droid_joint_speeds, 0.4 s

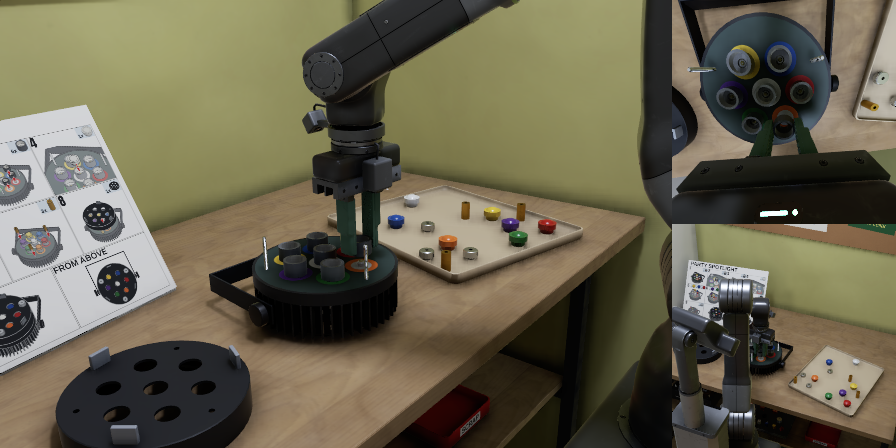R joints -21 22 97 0 61 26, 462 83 105, 0 0 -100, -9 -100 0, 29. Torso joints 401. Base. Camera -49 677 414, 64 -69 -34, -74 -67 -4

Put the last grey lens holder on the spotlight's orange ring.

[0.00, 0.02, 0.01, 0.00, -0.03, 0.00, 1.00, 0.000, 0.000, 0.000, 0.000]
